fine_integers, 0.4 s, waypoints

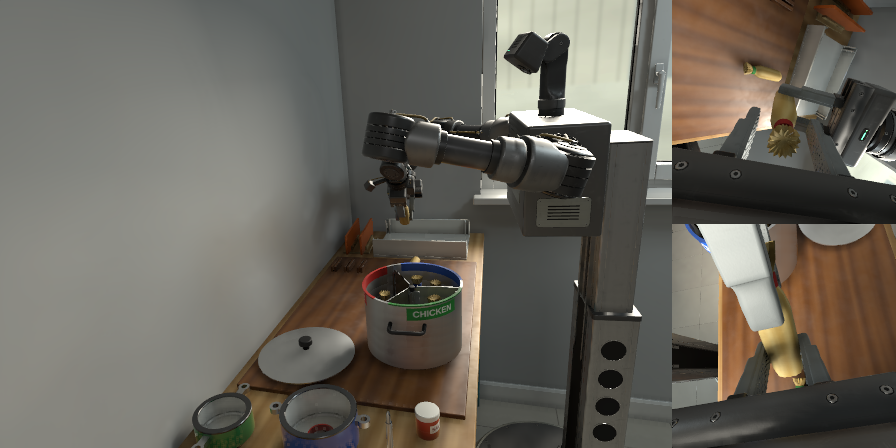R 451 -120 254, 0 63 -78, 100 0 0, 32. L 451 -79 302, 0 -63 -77, 0 -77 63, 54. Base. Camera 298 1315 709, 25 -92 -31, -97 -23 -9
45067,-12035,25377,-18316,-18279,-6425,3209,45139,-7879,30226,24540,-42,23,5353,0,0,0

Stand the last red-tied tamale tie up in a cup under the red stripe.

45047,-12005,25407,-18310,-18275,-6432,2873,45127,-9148,28643,24529,-22,53,5353,-1,0,1
